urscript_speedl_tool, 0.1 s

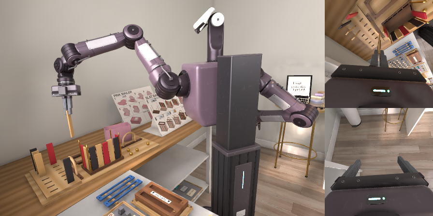R 608 547 1293, 40 73 55, 81 0 -59, 110. L -443 232 831, 0 97 -23, 100 1 6, 5. Base. Camera 542, -2 27 96, 100 6 0

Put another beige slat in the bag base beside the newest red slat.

speedl(in_tool([0.000, 0.000, 0.000, 0.00, 0.00, 0.00]), a=5) # right
rq_move(0) # right
speedl(in_tool([0.117, 0.244, -0.060, -0.25, 0.03, -1.00]), a=5) # left
rq_move(255) # left
set_base([0.000, 0.000, 0.00])
